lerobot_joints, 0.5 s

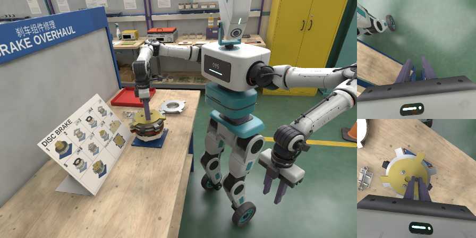R joints 104 23 -100 84 -76 87 -100, 504 -93 159, 0 0 -100, 35 94 0, 12. L joints 25 109 -46 112 100 -67 8, 299 520 68, -1 1 -100, 0 100 1, 36. Torso joints 395. Base. Camera 792 773 707, -40 -74 -54, -86 50 -6
{"right_j1.pos": 104.3, "right_j2.pos": 22.5, "right_j3.pos": -100.2, "right_j4.pos": 83.8, "right_j5.pos": -76.5, "right_j6.pos": 87.0, "right_j7.pos": -100.1, "right_grip.pos": 10, "left_j1.pos": 25.3, "left_j2.pos": 109.0, "left_j3.pos": -46.0, "left_j4.pos": 111.6, "left_j5.pos": 99.6, "left_j6.pos": -66.7, "left_j7.pos": 8.2, "left_grip.pos": 28, "t1.pos": 395.3, "forward.pos": 0.0, "left.pos": 0.0, "turn_left.pos": 0.0}

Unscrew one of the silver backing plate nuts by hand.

{"right_j1.pos": 102.2, "right_j2.pos": 23.0, "right_j3.pos": -97.2, "right_j4.pos": 83.6, "right_j5.pos": -78.3, "right_j6.pos": 88.8, "right_j7.pos": -148.1, "right_grip.pos": 21, "left_j1.pos": 25.3, "left_j2.pos": 109.0, "left_j3.pos": -46.0, "left_j4.pos": 111.6, "left_j5.pos": 99.6, "left_j6.pos": -66.7, "left_j7.pos": 8.3, "left_grip.pos": 28, "t1.pos": 395.4, "forward.pos": -0.2, "left.pos": 0.0, "turn_left.pos": 0.0}
